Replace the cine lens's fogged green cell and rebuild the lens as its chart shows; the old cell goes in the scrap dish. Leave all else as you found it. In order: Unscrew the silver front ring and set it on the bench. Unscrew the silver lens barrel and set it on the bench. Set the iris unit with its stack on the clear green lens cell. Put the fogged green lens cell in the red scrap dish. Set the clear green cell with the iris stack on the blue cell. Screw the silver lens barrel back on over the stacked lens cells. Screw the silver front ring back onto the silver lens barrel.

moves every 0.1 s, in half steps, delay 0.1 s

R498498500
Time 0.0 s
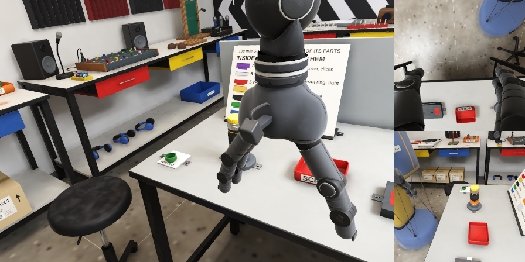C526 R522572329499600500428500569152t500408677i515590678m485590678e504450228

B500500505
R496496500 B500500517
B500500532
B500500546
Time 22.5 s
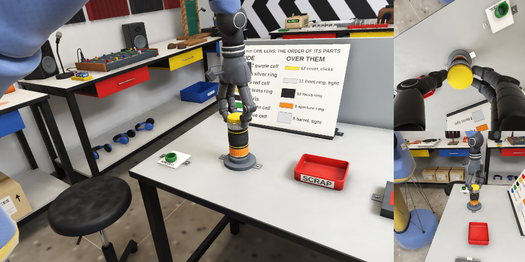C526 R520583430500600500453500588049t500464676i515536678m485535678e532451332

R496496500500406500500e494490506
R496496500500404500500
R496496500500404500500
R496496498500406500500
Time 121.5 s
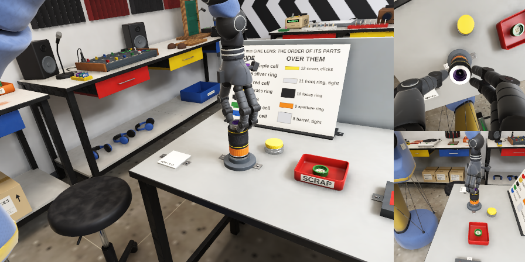C526 R520585431500600499554499416049t500463676i515536678m485535678e522435340

R496496498502404500500
R496496498500406500500
R498496498500436500500
hold
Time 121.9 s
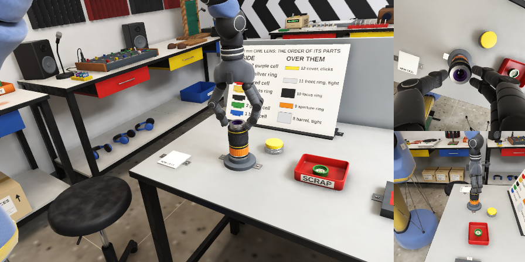C526 R520584431500600499596500471049t500463676i515536678m485535678e517429343

R498498498500496500500
hold
Rt500502500i500498500m500497500
R498496498500504500500t500511500i500490500m500489500e514518493
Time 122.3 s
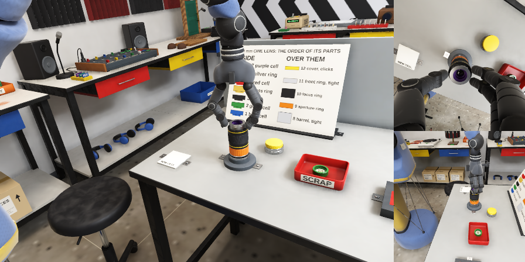C526 R520585431500600499597500476049t500463676i515536678m485535678e516429344

R498496498500508500500t500512500i500489500m500489500e521526487
R498496498500508500500t500501500i500490500m500499500e523528487
R498498500500506500500t500506498i500498499m500495498e524526491
R498498500500506500500t500515495i500493497m500489496e516520495
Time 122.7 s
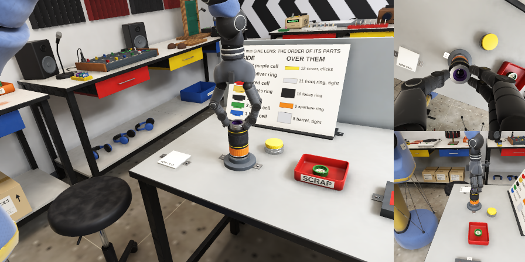C526 R520584431499600499596500471040t500467677i515529679m485530679e519432341

R496498500500508500500t500520493i500489496m500485495
R496496500500538500500m500486496
R498496500500576500500t500520493i500487496m500484495
R500496500500594500500t500521493i500485496m500482495
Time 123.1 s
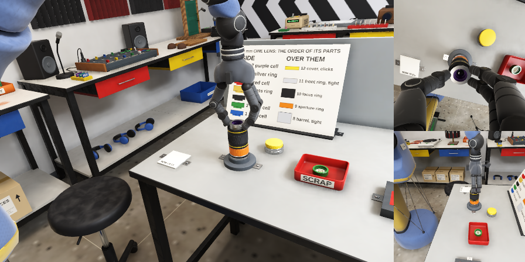C526 R520585431499600499587500451037t500470676i515530678m485529678e521435340

R500496500500598500500t500522493i500484496
R500496498500598500500
R500496498500596498500
R500496498500596498500
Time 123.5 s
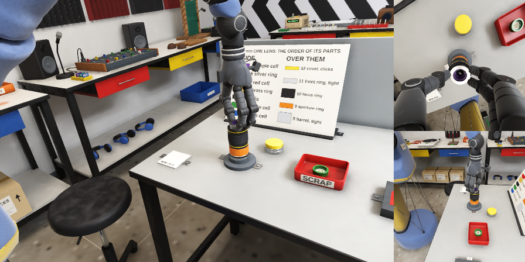C526 R520585431499600499531500405037t500469676i515529678m485529678e525440337

R498496498500594500500e522532491
R500496498500592500500
R500496498500588500500
R498496498500588500500e508512498
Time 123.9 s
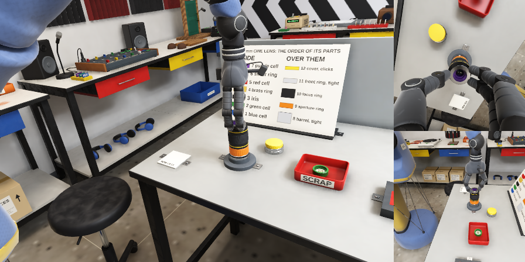C526 R520585431499600499462499407037t500470676i515529678m485529678e529445335

R500496496500592500500
R500496496500594498500
R498496496500594498500
R498496496500594500500
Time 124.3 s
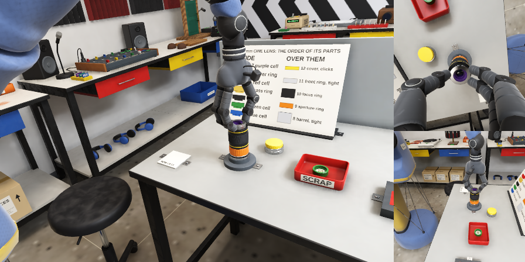C526 R521585431500600500411499453037t500470676i515529678m485529678e531448334

R498496496500594500500
R498496496498594500500
R498496496498594500500
R498496496500594498500e514528495
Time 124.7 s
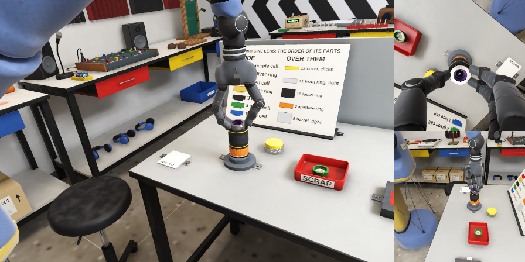C526 R521585431499600499403499523037t500470676i515529678m485529678e533452332

R496496496500594498500
R496496496498594500500
R496496498498594500500
R496496498500596500500
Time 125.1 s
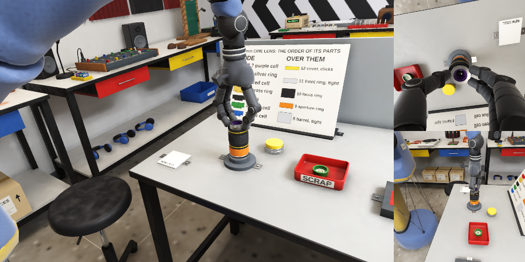C526 R520585431499600499442500581037t500470676i515530678m485530678e536456331

R496496498500596500500e512524496
R498496498498594500500
R498496498498582498500
R496496498498566498500
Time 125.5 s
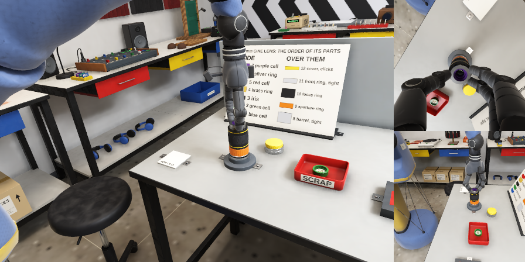C526 R520585430499600500508501600037t500470676i515530679m485529679e537460330

R496498498500542500500
R500498500500520500500
R502498498i500484495m500479494
hold
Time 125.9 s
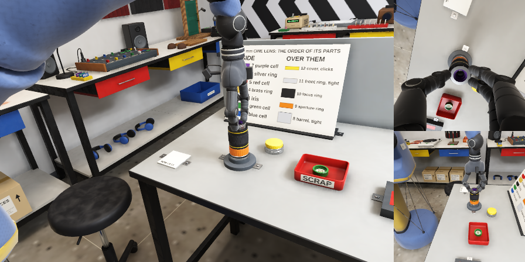C526 R520584431499600499533501595037t500470676i515529678m485531679e538461330

Rt500520493i500485495m500481494
Rt500510497i500493498m500491498
R502496498t500499500i500501500m500500501
Rt500499500i500502500m500502500
R500494498t500498500i500503500m500503500
Rt500497500i500503500m500504500
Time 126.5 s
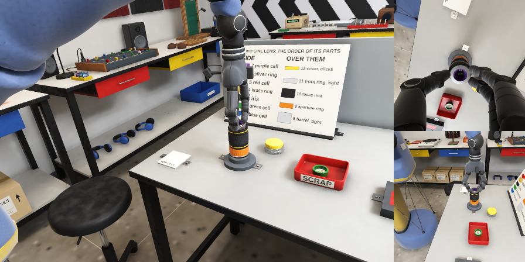C526 R520584430499600499533501594041t500468677i515531679m485532679e538461330

R498494498t500492500i500508500m500508500
R498480500500494500500t500487500i500512500m500511499
R498458500500484500500
R508454506500462500500t500494500e482462501
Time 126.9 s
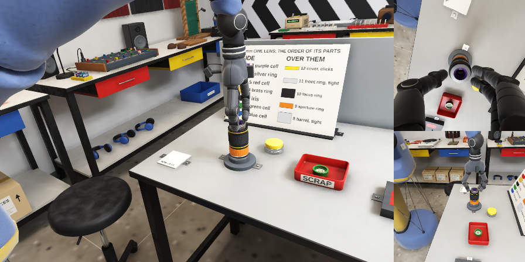C526 R520583430499600499532501595057t500460677i515539679m485540679e537460329

R527466513500436500500e475452513
R537480519500420500500
R541492520500414500500
R541500518500414498500
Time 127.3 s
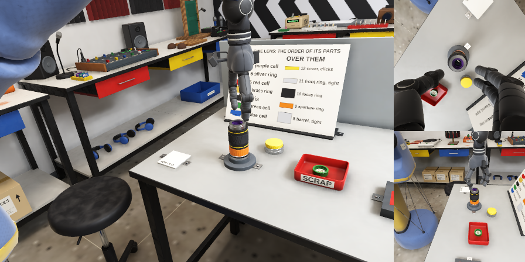C526 R526576433499600499489501599068t500454677i515544679m485545678e533451331

R539504516502414498500
R537504517502414500500
R533506515502418500500e499502524
R531510515502420498500e503510522
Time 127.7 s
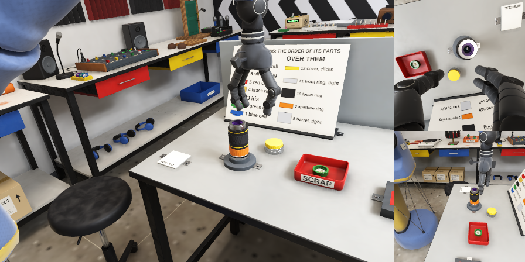C526 R535577437499600499431500572068t500454677i515544679m485545678e530447336

R531516515502418498500e499504526
R531520513500414500500e493496534
R529522513500410500500
R527528513502408498500
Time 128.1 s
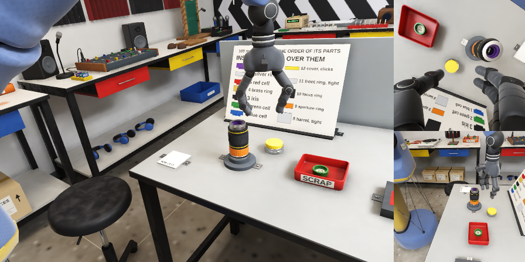C526 R542581440499600499401499517068t500454677i515545679m485545678e529446342

R522536511502406498500
R518540509502406500500
R514546507502406500500
R510550504504408500500
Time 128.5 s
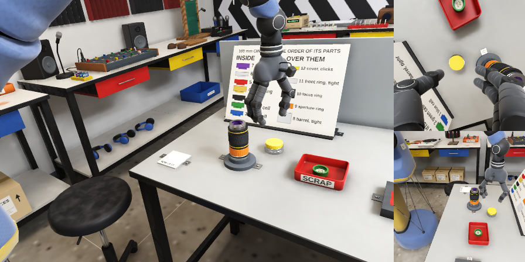C526 R548589443499600498414498448068t500454677i515545679m485545678e526444351

R506546502502422500500
R502538500502448500500e507522522
R498524500502472498500e516528503
Re512520498
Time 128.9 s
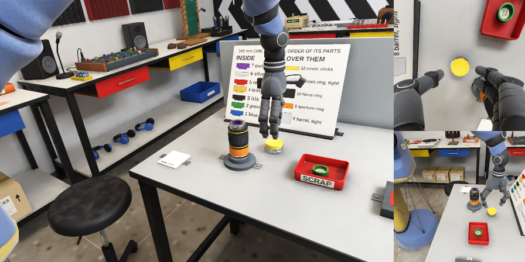C526 R550600444499600498456498410068t500454677i515545679m485545678e525446358

R498496498502498500500
hold
hold
R498512498t500502500i500498500m500498500
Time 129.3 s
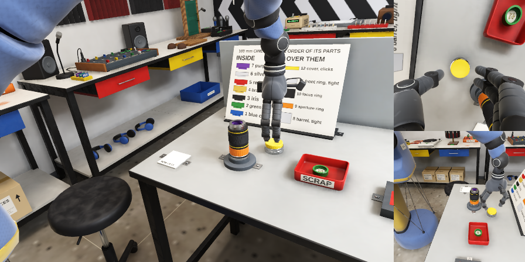C526 R550601444499600499461499408068t500454677i515545679m485545678e526447357

R498528496t500506499i500495499m500496499
R498538496t500502500i500498500m500499500
R498540498t500499500
R496536500i500502500
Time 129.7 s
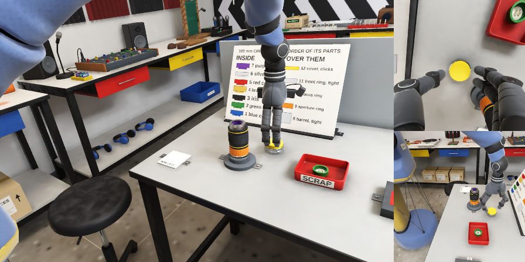C526 R550607443499600499460499408061t500458676i515541678m485542678e528451359

R496526498i500501500
R498514498
R498506498
hold
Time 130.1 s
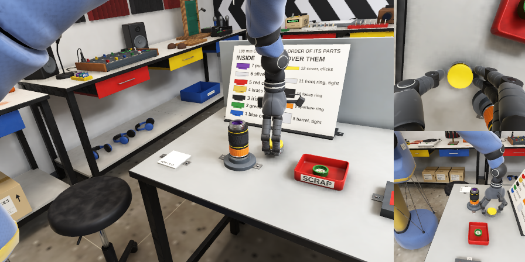C526 R550614443499600499460499408065t500456676i515543678m485543678e529454361

hold
hold
R498496498500496500500t500508500i500491500m500492500
R498496498500494500500t500512500i500488500m500488500
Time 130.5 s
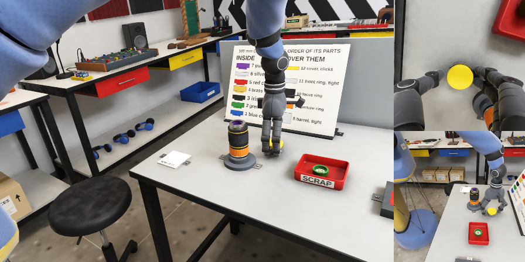C526 R550614443499600499461499408064t500456676i515543678m485543678e529455361

Rt500512500i500488500m500488500
R496496500500498500500t500502499i500498499m500499499
Rt500509497i500494498m500495498
R498498498t500516495i500488496m500489497
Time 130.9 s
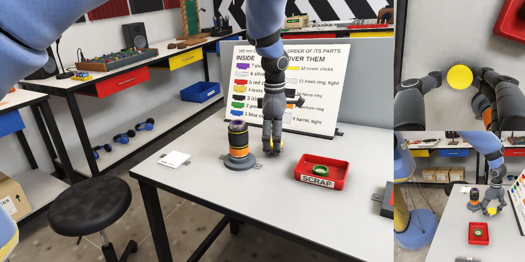C526 R550614443499600499463499407053t500462677i515536679m485537678e529454361

Rt500517495m500488497
R498492498t500518495i500485496m500486497
R498480500500496498500i500485497
R498464500500488498500
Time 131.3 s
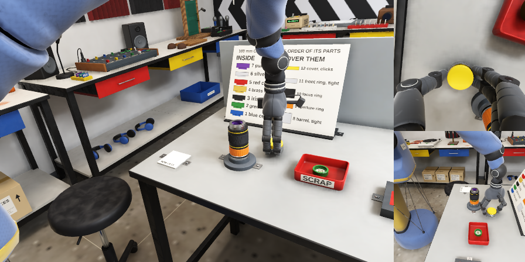C526 R550614443499600499464499407050t500463676i515536678m485536678e529454361

R494446498500470500500
R492430496500452500500e495478476
R490418494500432500500e489468472
R484414489500418500500
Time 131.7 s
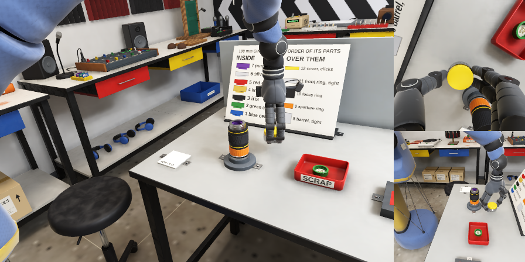C526 R549602443500600500491500400050t500463676i515536678m485536678e526448358

R471412487500412500500
R461416484498410500500e457434488
R453428476498410500500e484466463
R445440468498410502500e517504435
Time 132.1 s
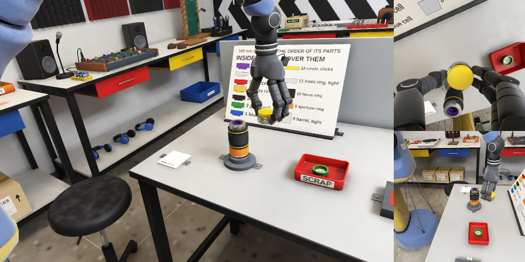C526 R543584440500600500555500417050t500463676i515536678m485536678e518433352

R436454463500410502500e537528424
R428464461500414500500e522514441
R428476463498426500500e499492468
R433486469498440500500
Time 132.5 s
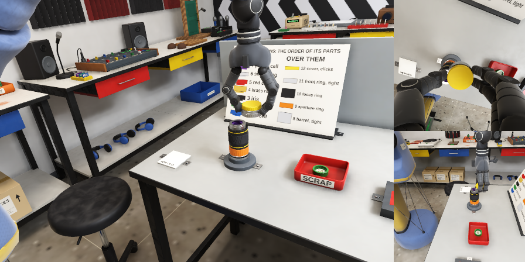C526 R529575432500600500595500468050t500463676i515536678m485536678e521433336

R451502478498460500500
R469510485498478502500
R486508491498490502500
hold
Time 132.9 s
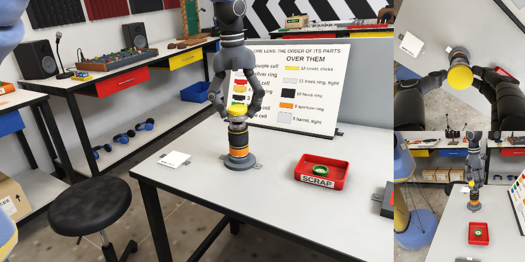C526 R520576428500600499600500495050t500463676i515536678m485536678e519430334

hold
hold
hold
hold
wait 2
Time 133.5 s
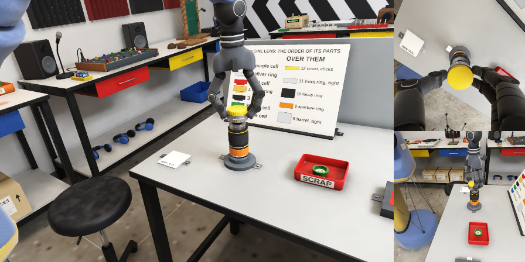C526 R520576428500600499600500495050t500463676i515536678m485536678e519430334

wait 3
R498498500
R496500504
R496502508
R498504510
R498504508
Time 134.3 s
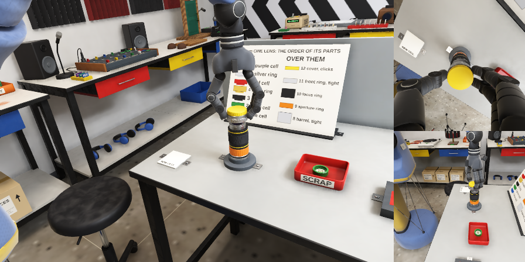C526 R520577429500600499600500495050t500463676i515536678m485536678e519431336

R496504506
R496504504
R498506502
R498506502
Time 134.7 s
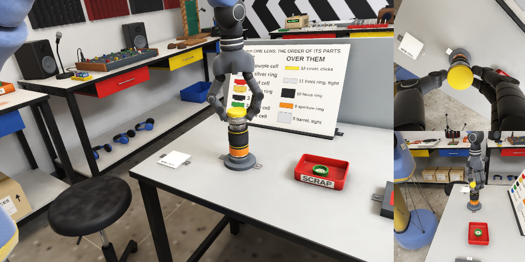C526 R520579431500600499600500495050t500463676i515536678m485536678e519431338

R496506500
R496506498
R498508498
R498506498
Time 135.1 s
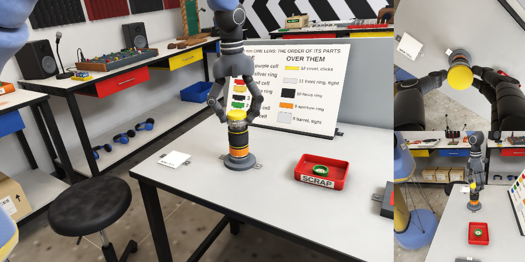C526 R520581431500600499600500495050t500463676i515536678m485536678e520432339

hold
hold
hold
R498500498
R498504498
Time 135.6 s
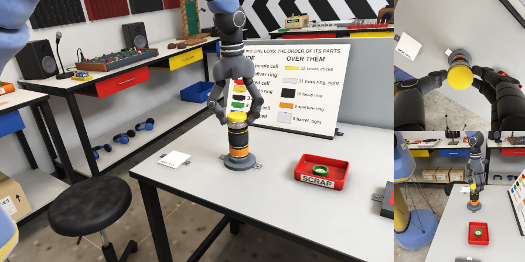C526 R520582431500600499600500495050t500463676i515536678m485536678e520433339

hold
R498498498500506500500
R498498498500540500500
R498498498500578500500
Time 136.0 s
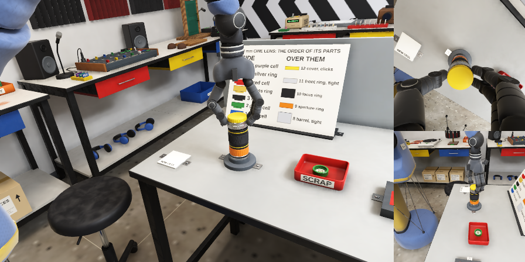C526 R520583431500600499600500493050t500463676i515536678m485536678e521433340

R498498500500594500500
R500498498500596500500
R498498498500596500500
R498498498500596500500e525536487
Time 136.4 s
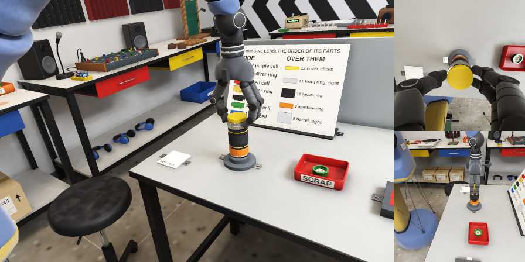C526 R520583431500600499575500434050t500463676i515535678m485536678e524438338

R498498498500596500500
R498498498500596500500
R498498498500596500500
R498498498500596500500
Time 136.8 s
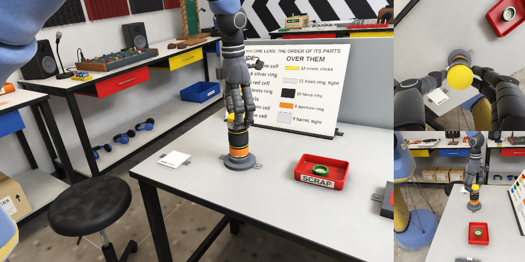C526 R520583431499600499512499401050t500463676i515535678m485536678e528444335

R498498498500596500500
R498498498500596498500e518530493
R498496498500596498500
R498498498500596500500
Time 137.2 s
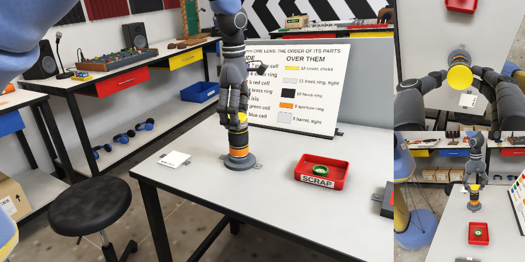C526 R520583431500600499443499418050t500463676i515535678m485536678e531449333

R498498498500596500500
R498496498500596500500
R498496496500596500500e514528495
R498498498500596500500
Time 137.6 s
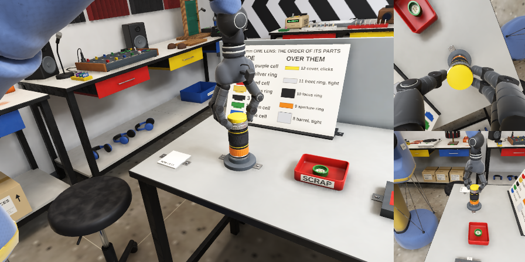C526 R520583431499600499403499478050t500463676i515535678m485536678e534453332

R498498498500596500500
R498496498498596498500
R498496498498596500500e512524500
R498496498500596500500
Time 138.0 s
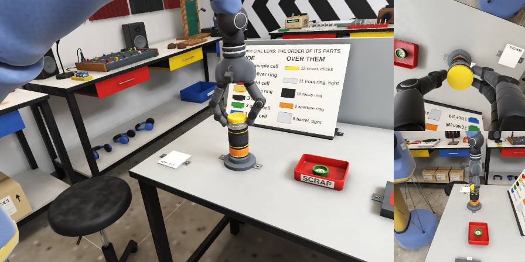C526 R520583431499600499412500548050t500463676i515535678m485536678e536456331

R498496496500596498500
R498496498500596498500
R498496498500596500500
R498496498500596500500e510524498
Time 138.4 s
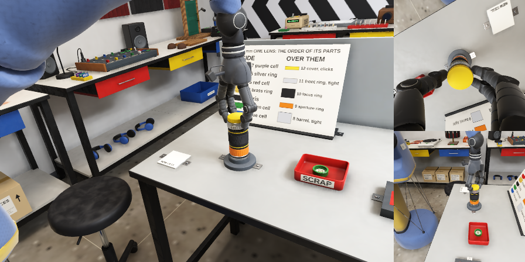C526 R520583431500600500467500595050t500463676i515536678m485536678e537460330

R498496498498594500500
R498496498498566500500
R498496498500528500500
hold
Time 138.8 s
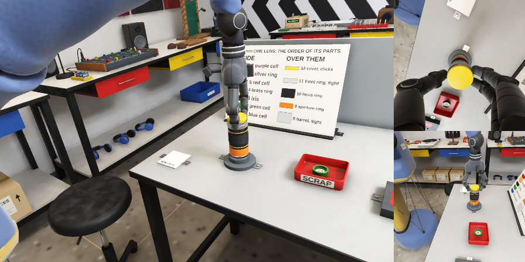C526 R520583431499600499530501595050t500463676i515536678m485536678e539463329

hold
R498498500498504498500t500511498i500490498m500491499
R498498500498506498500t500503500i500498500m500498500e494488510
R498498500500504500500t500499500i500501500m500501500e494490506
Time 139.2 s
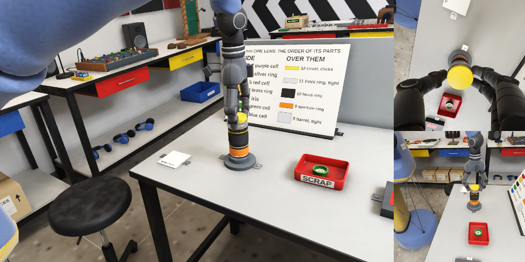C526 R520583431500600499535501594050t500463676i515536678m485536678e539463329

R498498498500500500500t500498500i500503500m500503500
R498498498500494500500t500497500i500504500m500504500
R498498500500482500500
R498496500500452500500
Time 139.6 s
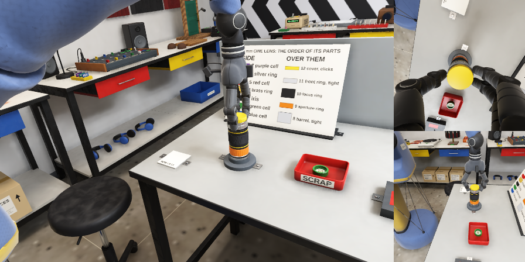C526 R520583431500600499535501594056t500460676i515539678m485539678e538461330

R496494500500420500500i500502500
R496494498500406500500t500499500i500501500
R498496498500404500500e498494502
R500498498500404500500t500499500
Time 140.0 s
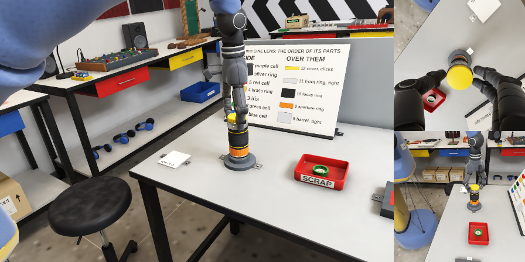C526 R520583431499600499484501599059t500459676i515541678m485540678e536458330

R500498498500404500500
R498496500500404500500
R498494500502406500500
R498496500502406500500
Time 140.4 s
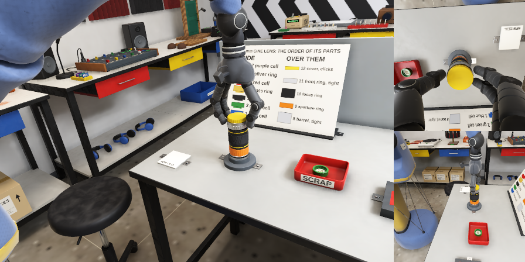C526 R520583431499600499422500562060t500458676i515541678m485540678e535455331

R498496500500404500500e494490506
R498496500500404500500
R498496500500404500500
R496496500502404500500
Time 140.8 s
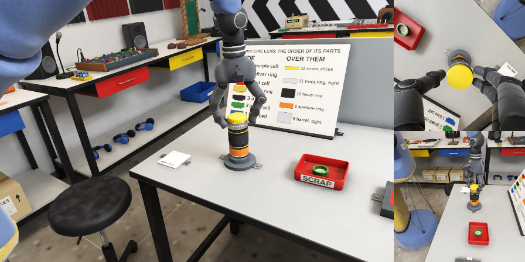C526 R520583431499600499400499494060t500458676i515541678m485540678e533451332

R496496500502406500500
R498498498500406500500
R498496500500404500500e492486508
R496496500502404500500
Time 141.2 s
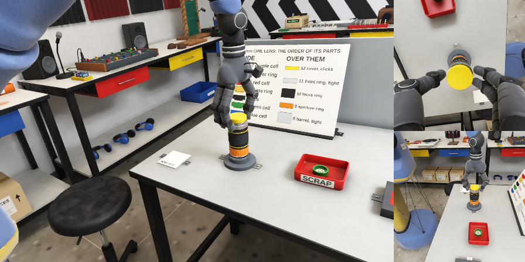C526 R520583431499600499429499429060t500458676i515541678m485540678e530446334

R496496498502404500500
R496496498500406500500
R496496498500406500500
R496496498502404500500
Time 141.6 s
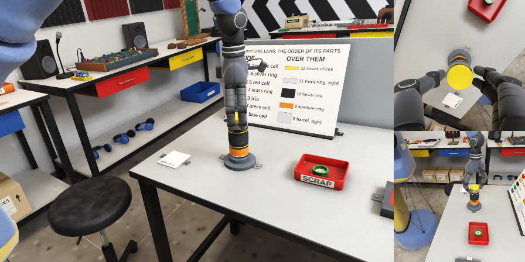C526 R520583431499600499494499400060t500458676i515541678m485540678e527441336

R496496498502404500500
R496498498500404500500
R498496498500404500500e487486513
R498496498502406500500
